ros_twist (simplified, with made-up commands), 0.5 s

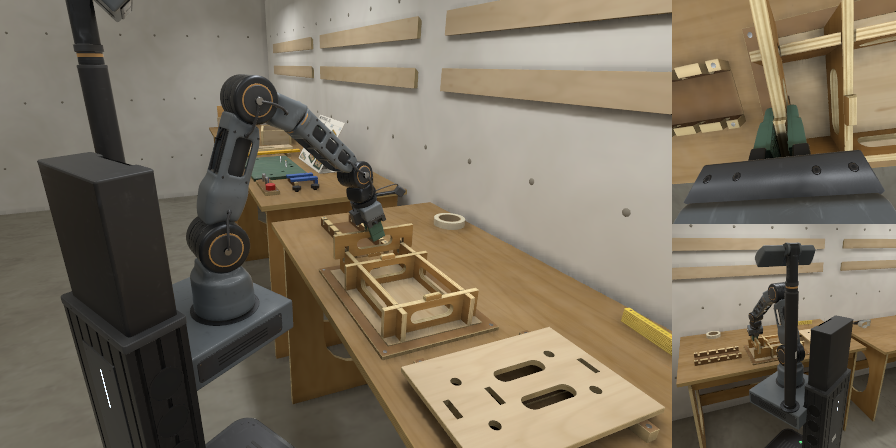R 471 -150 120, 30 -18 -93, -52 -86 0, 12. Base. Camera -435 -729 563, 73 58 -36, 62 -78 0

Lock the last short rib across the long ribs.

twist: {linear: {x: 0.000, y: -0.001, z: -0.013}, angular: {x: 0.00, y: 0.00, z: 0.00}}
gripper: {position: 0.000}
cmd_vel: {linear: {x: 0.000, y: 0.000}, angular: {z: 0.000}}
